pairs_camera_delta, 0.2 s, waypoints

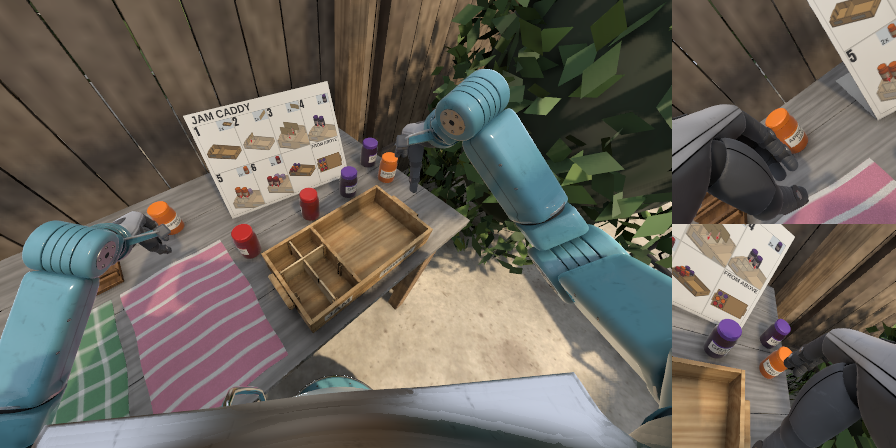R 160 -125 548, 0 60 80, -8 -80 60, 96, tips 15 -12 123, 21 106 124, 4 106 125. L -387 44 543, 7 46 89, 61 68 -40, 18, tips 15 -30 125, 21 -63 126, 4 -63 125. Base. Camera 1395, 0 -60 -80

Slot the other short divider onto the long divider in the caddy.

R: position x=+0 y=+0 z=+0 rotation rx=+0.0 ry=+0.1 rz=+0.0 | L: position x=-49 y=-2 z=+3 rotation rx=-0.3 ry=-0.4 rz=+0.5 grip=-1 thumb thumb_x=+0 thumb_y=+1 thumb_z=+0 index index_x=+0 index_y=+0 index_z=+0 middle middle_x=+0 middle_y=+0 middle_z=+0 | base forward=+0 left=+0 turn_left=+0.0
